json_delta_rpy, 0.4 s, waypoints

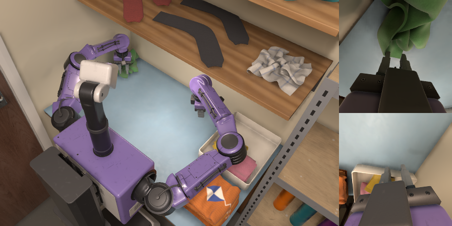R 571 -67 146, 20 -3 -98, 85 50 16, 30. L 601 502 40, -1 0 -100, 65 -76 0, 30. Base. Camera -241 -493 1189, 51 39 -76, 64 -77 4

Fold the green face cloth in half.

{"right": {"position": {"x": -0.2, "y": -0.2, "z": 0.1}, "rotation": {"roll": 0.0, "pitch": 0.1, "yaw": 0.0}}, "left": {"position": {"x": 0.7, "y": 0.7, "z": -24.2}, "rotation": {"roll": 0.2, "pitch": -0.2, "yaw": 0.0}}}
